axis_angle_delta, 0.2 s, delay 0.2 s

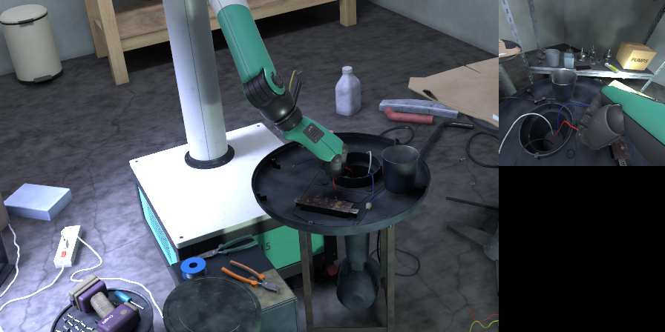R 439 126 496, -26 28 -92, 92 37 -15, 0, tips 22 51 153, 25 66 155, 9 56 79. Camera 1606 -486 1303, -81 29 -51, 39 91 -11

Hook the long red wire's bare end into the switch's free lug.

position: 0.6 0.3 0.1; rotation: -0.65 0.70 0.28 17.2; thumb: 0.1 1.0 -0.3; index: 0.2 -1.0 -0.4; middle: 0.0 0.0 0.0
